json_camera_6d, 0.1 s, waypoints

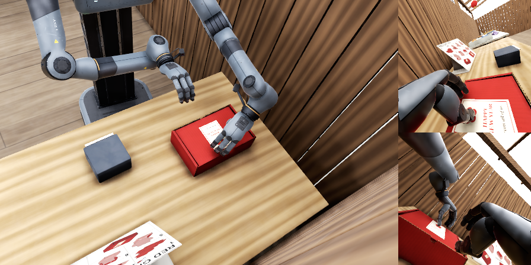R -45 -125 1147, 27 93 25, 41 12 -90, 35, tips 17 21 124, 26 73 125, 6 72 124, -15 73 121. L 66 33 1122, -47 53 70, 41 -57 71, 36, tips 18 -19 123, 26 -72 124, 6 -73 125, -15 -72 121. Base. Camera 1055, 14 -52 -84
{"right": {"position": [-0.045, -0.125, 1.147], "rotation": [0.871, -0.343, 0.351, 0.411, 0.120, -0.904], "gripper": 0.035, "thumb": [0.017, 0.021, 0.124], "index": [0.026, 0.073, 0.125], "middle": [0.006, 0.072, 0.124], "ring": [-0.015, 0.073, 0.121]}, "left": {"position": [0.066, 0.033, 1.122], "rotation": [-0.780, -0.624, -0.048, 0.412, -0.570, 0.711], "gripper": 0.036, "thumb": [0.018, -0.019, 0.123], "index": [0.026, -0.072, 0.124], "middle": [0.006, -0.073, 0.125], "ring": [-0.015, -0.072, 0.121]}, "base": [0.000, 0.000, 0.000]}

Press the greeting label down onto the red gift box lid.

{"right": {"position": [-0.044, -0.123, 1.148], "rotation": [0.867, -0.349, 0.356, 0.419, 0.122, -0.900], "gripper": 0.036, "thumb": [0.016, 0.020, 0.123], "index": [0.026, 0.073, 0.125], "middle": [0.006, 0.072, 0.124], "ring": [-0.015, 0.072, 0.121]}, "left": {"position": [0.074, 0.049, 1.121], "rotation": [-0.779, -0.625, -0.045, 0.410, -0.562, 0.719], "gripper": 0.036, "thumb": [0.010, -0.020, 0.123], "index": [0.026, -0.072, 0.125], "middle": [0.006, -0.072, 0.124], "ring": [-0.015, -0.072, 0.121]}, "base": [0.000, 0.000, 0.000]}
